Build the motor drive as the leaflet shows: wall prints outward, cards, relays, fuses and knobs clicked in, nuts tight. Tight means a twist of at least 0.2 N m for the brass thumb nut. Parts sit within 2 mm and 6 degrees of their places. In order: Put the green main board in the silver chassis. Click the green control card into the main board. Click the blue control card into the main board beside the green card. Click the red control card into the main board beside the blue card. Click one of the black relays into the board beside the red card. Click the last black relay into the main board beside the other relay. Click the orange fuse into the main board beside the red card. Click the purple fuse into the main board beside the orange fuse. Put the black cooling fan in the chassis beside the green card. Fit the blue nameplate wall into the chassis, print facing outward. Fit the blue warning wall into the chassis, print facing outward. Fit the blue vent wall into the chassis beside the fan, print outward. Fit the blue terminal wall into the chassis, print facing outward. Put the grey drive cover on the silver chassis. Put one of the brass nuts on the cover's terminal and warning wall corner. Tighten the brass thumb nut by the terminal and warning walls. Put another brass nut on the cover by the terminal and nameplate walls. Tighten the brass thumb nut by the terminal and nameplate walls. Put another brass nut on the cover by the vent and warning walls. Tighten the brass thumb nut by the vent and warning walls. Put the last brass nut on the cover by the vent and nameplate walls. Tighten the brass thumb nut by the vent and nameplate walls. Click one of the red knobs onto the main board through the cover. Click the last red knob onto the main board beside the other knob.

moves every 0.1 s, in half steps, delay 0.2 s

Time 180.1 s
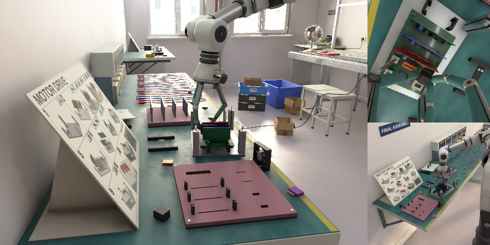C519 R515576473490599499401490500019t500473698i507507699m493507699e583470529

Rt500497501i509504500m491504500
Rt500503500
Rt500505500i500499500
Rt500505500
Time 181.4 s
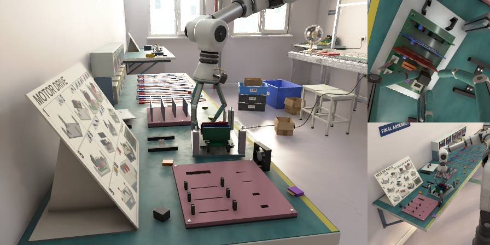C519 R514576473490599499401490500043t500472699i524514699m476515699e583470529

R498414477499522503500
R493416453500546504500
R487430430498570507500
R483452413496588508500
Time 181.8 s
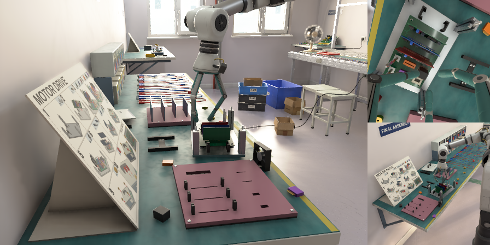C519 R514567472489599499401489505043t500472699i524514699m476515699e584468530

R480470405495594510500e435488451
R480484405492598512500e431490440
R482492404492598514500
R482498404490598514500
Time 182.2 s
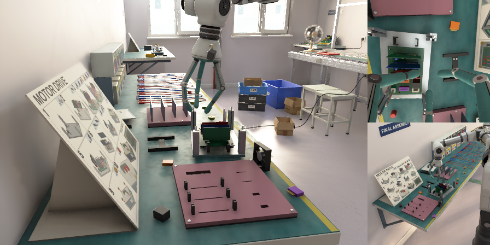C519 R511557459485599504414485549043t500472699i524514699m476515699e576466524

R482504404489598517500
R480508401486604520500
R478510393485610523500
R476514383481618524500e431516393
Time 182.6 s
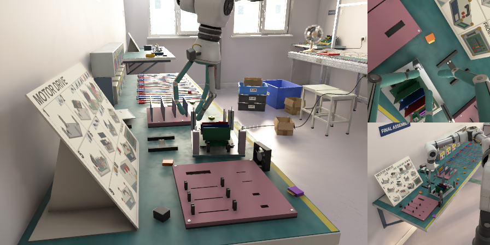C519 R507557443481598509457484589043t500472699i524514699m476515699e563465511

R473514376479626529500
R474516371476630532500
R473514369473630536500
R474516371471628536500
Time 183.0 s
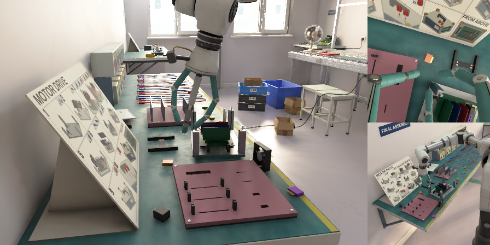C519 R502560424475596515525492596043t500472699i524514699m476515699e551468493

R474516371470626539500
R476516377470620539500
R478514387470610539500
R482512404473594536500
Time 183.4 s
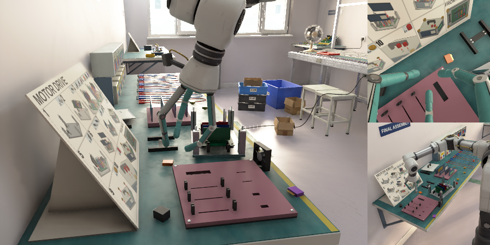C519 R496562402469593521585516551043t500472699i524514699m476515699e543474469

R484512421476580532500
R487514430478568527500
R487518435480562527500
R488528438481558524500
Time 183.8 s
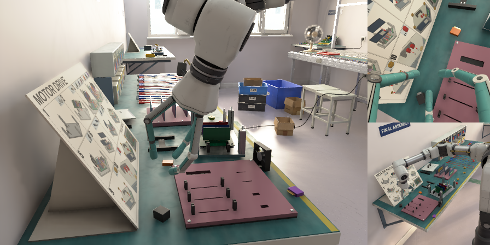C519 R492565384464590527592539491043t500472699i524514699m476515699e541480449

R489538442483552523500
R494542460487536517500
R498542477492520512500
R501526491
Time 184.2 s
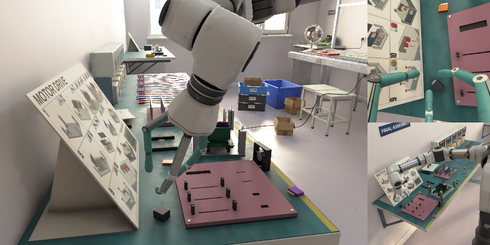C519 R489570374462587530575548456043t500472699i524514699m476515699e543485435

R501512497
hold
hold
hold
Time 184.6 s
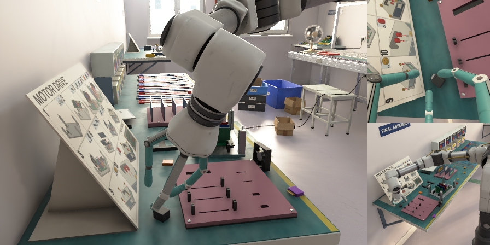C519 R488575371460587530569550447043t500472699i524514699m476515699e545489431

hold
hold
R503498501
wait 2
R504498499
R504498499
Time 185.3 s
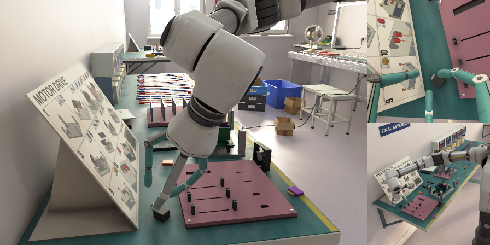C519 R488575371460587530569550447043t500472699i524514699m476515699e545489432

hold
Rt500512500i495497500m505497500
Rt500519496
Rt500523493m504497500
Rt500523491
Rt500522490
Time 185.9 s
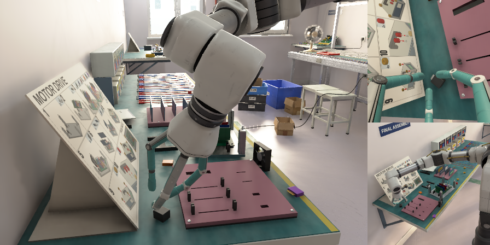C519 R488575371460587530569550447026t500487697i520511699m480512699e545489432

Rt500520490
Rt500517491
Rt500515493
Rt500513494
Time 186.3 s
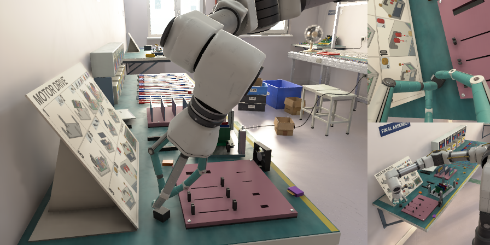C519 R488575371460587530569550447026t500515685i519511699m481511699e545489432

Rt500512495
Rt500507497
hold
hold
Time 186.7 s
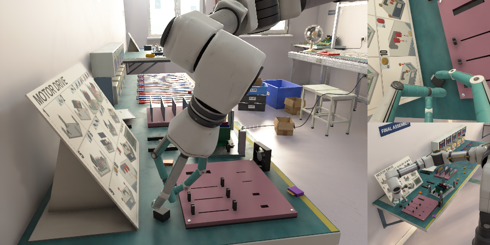C519 R488575371460587530569550447038t500532677i519511699m481511699e545489432

R502514499
R501530497
R501540497
R501536497
R504524499
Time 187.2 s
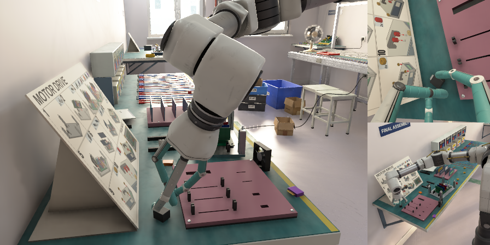C519 R488578371460587530569550447039t500533676i519511699m481511699e545490431

hold
R502502499500500500500
hold
hold
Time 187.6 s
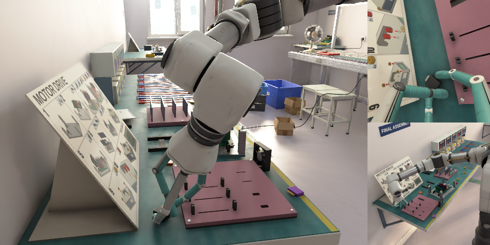C519 R488583371460587530569550447039t500533676i519511699m481511699e546493430

Ri495497502m506496501
Ri492495499m508495499
Ri491495498m509495498
Ri488494496m512494496
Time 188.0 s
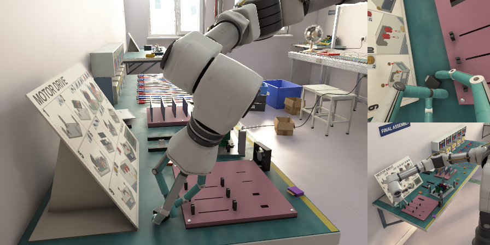C519 R488583371460587530569550447038t500533676i518511700m482511700e546493430

hold
Ri489497497m512497497
Ri489499497m511499497
hold
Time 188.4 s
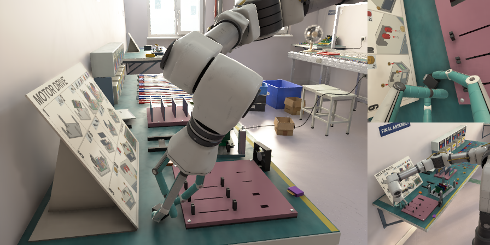C519 R488583371460587530569550447031t500533676i515505699m485505699e546493430

hold
R504480499
R506462498498502501500
R516440503489506498500
R530434506478510493500
R547440512464516488500
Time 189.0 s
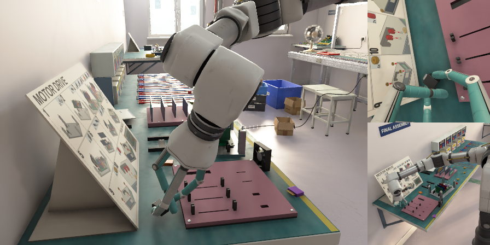C519 R488580371460587530568550447031t500533676i515505699m485505699e545492430

R557454515455520482500
R564470517450524480500
R566480516449524478500
R568490516451526476500
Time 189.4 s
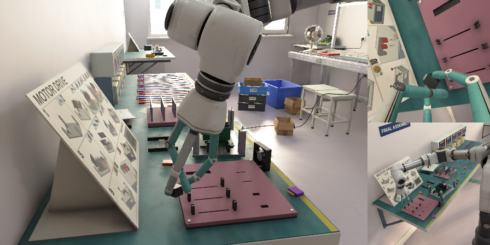C519 R496571372469594513566531431031t500533676i515505699m485505699e543489445

R568494518450526474500
R573498518448528468500e541542617
R578502520445530465500
R582504521445530461500
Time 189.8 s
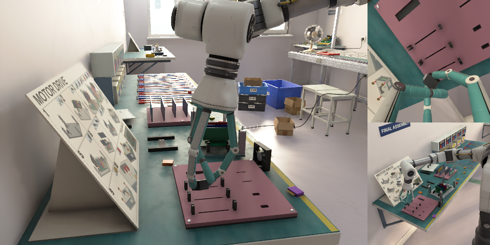C519 R509570373483598488556499417031t500533676i515505699m485505699e546495465

R582506521446530458500
R573504518451526460500
R563506515456524463500
R558510513463520464500
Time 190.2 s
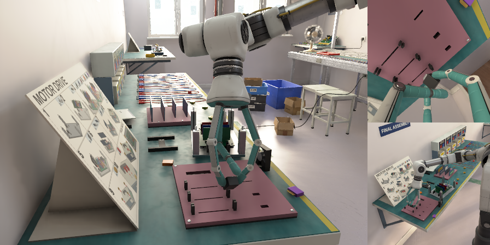C519 R524570375500591458535461415031t500533676i515505699m485505699e556504485

R555518512466518466500
R555528510469514467500
R550540509471512468500
R534542507479510478500
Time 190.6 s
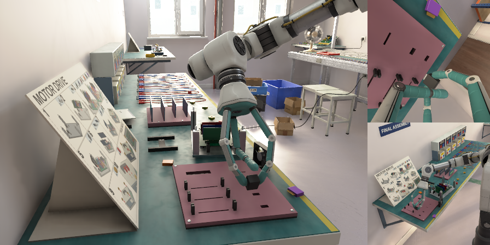C519 R535572376512578438514437424031t500533676i515505699m485505699e567511498

R520542503487506488500
R508526499
hold
hold
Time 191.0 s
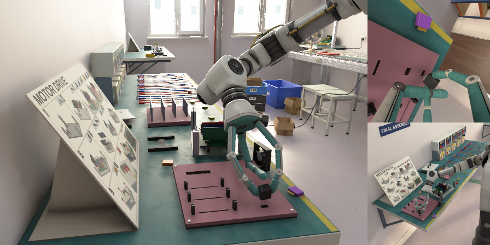C519 R540578377518568429502427431031t500533676i515505699m485505699e575518502

hold
R503500497501500504500
R504502494500500506500
R504502492
R502504493
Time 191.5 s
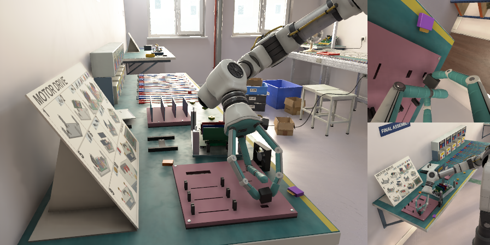C519 R540580377518568429502427431031t500533676i515505699m485505699e576519502

R502502493
R502502493
R502500493
R500500494
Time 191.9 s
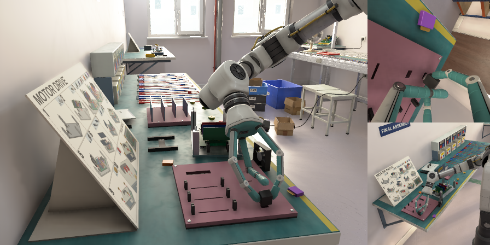C519 R540580376516568428503427432031t500533676i515505699m485505699e576519502

R500502494
hold
R502500495
R502500495499500503500
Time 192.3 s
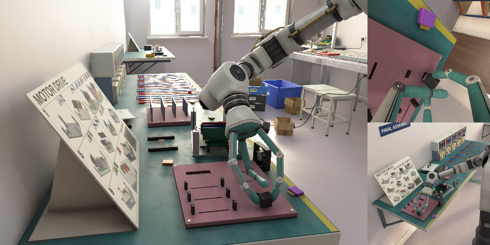C519 R540581375516568428503427432031t500533676i515505699m485505699e576520501

R503500497500500504500
R504502500498500507500
R504502505499500509500
R505502509500500511500
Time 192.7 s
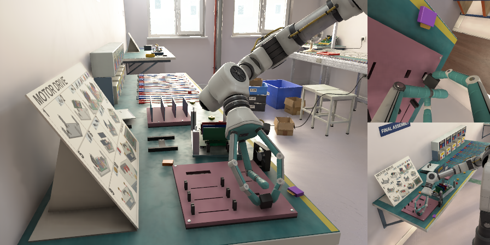C519 R540581374515568428504427432031t500533676i515506699m485505699e576520501

R507502508500500511500
R507500508498500511500
R507500506499500509500
hold
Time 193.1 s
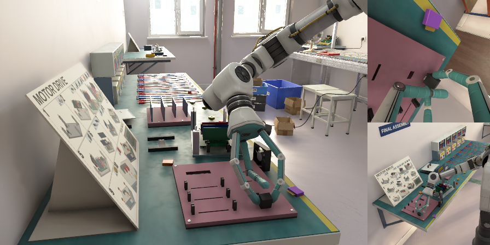C519 R540582376511568428509427432031t500533676i516506699m485506699e578519503

hold
R502500499501500502500
hold
hold
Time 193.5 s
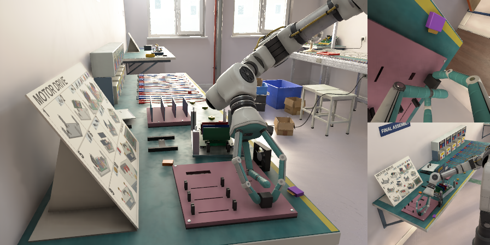C519 R541582376509568427511427433031t500533676i516506700m485506699e579519505

hold
Ri507504500m493504500
Ri506504499m494504499
hold
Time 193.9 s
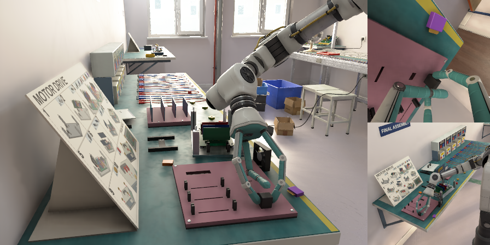C519 R541582376508568428512427433031t500533676i516506700m485506699e579519505

Ri504503500m495503500
Ri501502501m498502501
R504498499m500502501
hold
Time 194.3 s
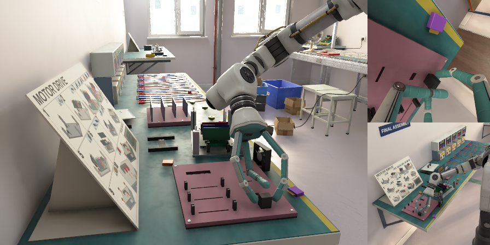C519 R540582377508568428512427433041t500533676i522510699m479510698e579519505

Ri499500500
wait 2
R502482499
R503466497501498502500
R503452497505492509500
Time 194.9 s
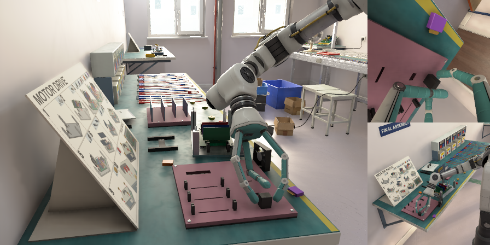C519 R541583377508568428512427433042t500533676i522512700m479512699e579519505

R504450494511484517500
R504458494516476526500
R506470493517468530500
R508482493520464531500
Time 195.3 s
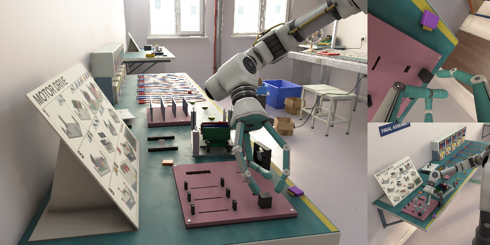C519 R541576377508571430518429431042t500533676i522512700m479512699e577516505

R509490490523462532500
R508492488526456535500
R510494488532444540500
R510494486537428544500
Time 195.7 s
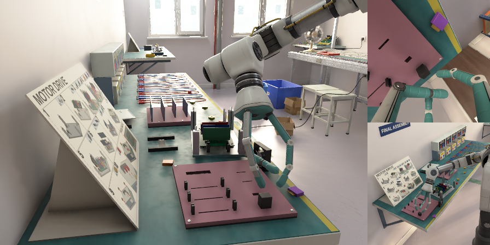C519 R542573376507579439543443430042t500533676i522512700m479512699e570512502

R511494483545414547500
R512494481550404543500e425456393
R514496480551400539500e427450384
R513496483548408527500
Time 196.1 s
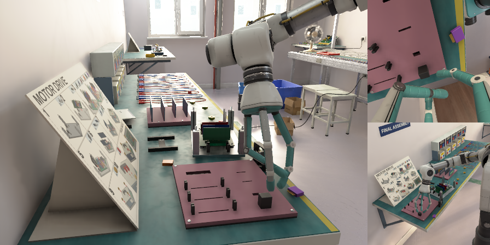C519 R543574375506591460580472447042t500533676i522512700m479512699e560508490

R510498486541420519500
R507496489532440512500
R506498493524458506500
R505498496514476503500
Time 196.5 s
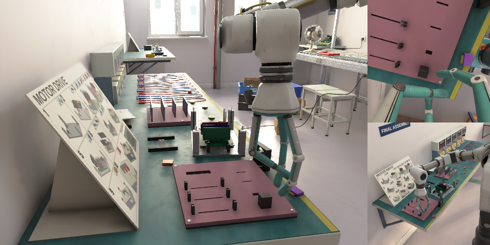C519 R544574374502599489600498495042t500533676i522512700m479512699e549500470

hold
hold
hold
hold
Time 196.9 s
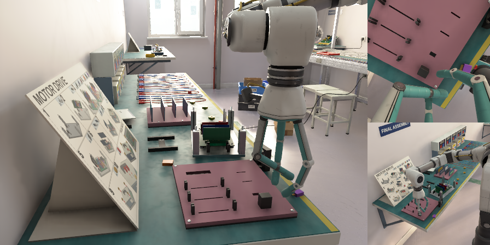C519 R545574374500600500599500514042t500533676i522512700m479512699e547497463

Rt500489508i496498500m504498500
hold
Rt500489508
Rt500488507
Rt500488507i499500500
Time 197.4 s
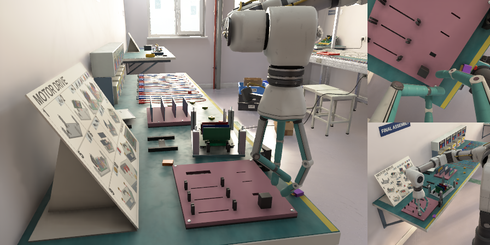C519 R545574374500600500599500514032t500525683i519510700m482511699e547497463

Rt500488507
Rt500487506
Rt500488505
Rt500489504
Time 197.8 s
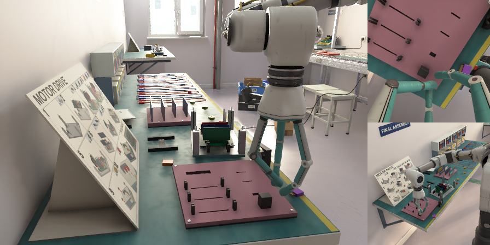C519 R545574374500600500599500514021t500511691i517510700m483510699e547497463

Rt500490503
Rt500491502
Rt500491501
Rt500491501
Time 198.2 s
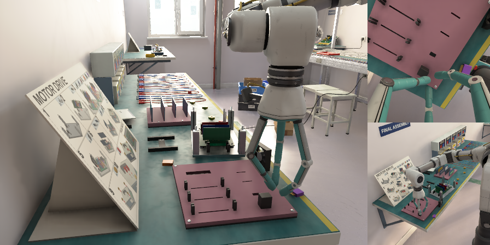C519 R545574374500600500599500514016t500496697i517510700m483510699e547497463

Rt500491501
Rt500491501
Rt500491501
Rt500491501
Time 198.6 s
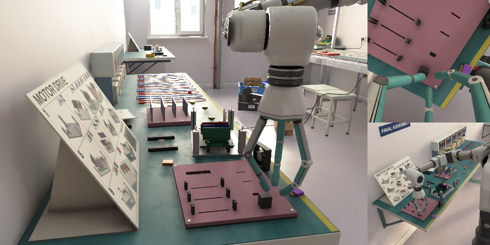C519 R545574374500600500599500514024t500484699i517510700m483510699e547497463

Rt500491500
Rt500491500
Rt500491500
Rt500491500
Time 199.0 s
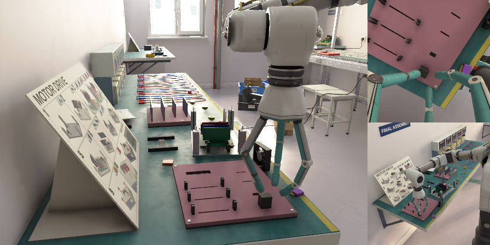C519 R545574374500600500599500514032t500473700i517510700m483510699e547497463

Rt500493500
hold
hold
hold
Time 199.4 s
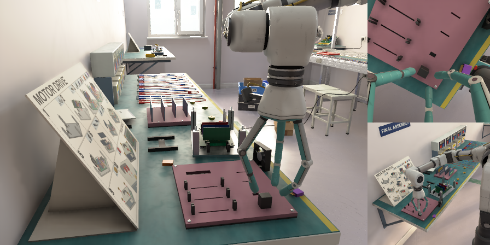C519 R545574374500600500599500514039t500462700i517510700m483510699e547497463

R503512501497500499500
R503524501
R501534502
R502532499
R502522499
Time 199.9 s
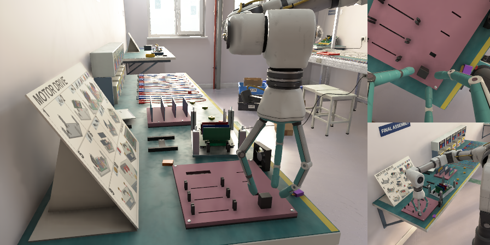C519 R545576375500600499599500514040t500460700i517510700m483510699e547498464

hold
hold
hold
hold
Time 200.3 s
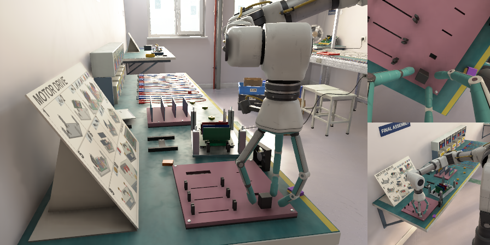C519 R545580375501600499599500514040t500460700i517510700m483510699e548500464

Rt500506501i494496500m506496500
Rt500508500
Rt500508500i493496500m506496500
Rt500509500i492496499m507496499
Rt500508500i492496499m507496499
